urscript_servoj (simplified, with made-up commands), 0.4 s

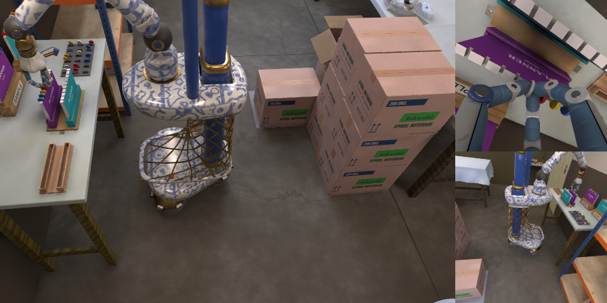R joints 0 29 11 101 -7 51 -78, 519 68 921, 0 -1 -100, -4 100 -1, 5, tips 0 -12 144, 7 7 144, -7 7 144. Torso joints 513. Base. Camera -18 1177 1915, -12 -58 -80, -99 12 6
servoj([0.0019, 0.5074, 0.1953, 1.7642, -0.1298, 0.8875, -1.3549])
rq_move(246)
set_thumb([0.000, -0.012, 0.144])
set_index([0.007, 0.007, 0.144])
set_middle([-0.007, 0.007, 0.144])
set_torso([0.513])
set_base([0.000, 0.000, 0.0000])

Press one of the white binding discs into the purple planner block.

servoj([0.0031, 0.5001, 0.1967, 1.7615, -0.1278, 0.8980, -1.3562])
rq_move(237)
set_thumb([0.000, -0.015, 0.144])
set_index([0.008, 0.008, 0.144])
set_middle([-0.010, 0.008, 0.145])
set_base([0.000, 0.000, -0.0002])
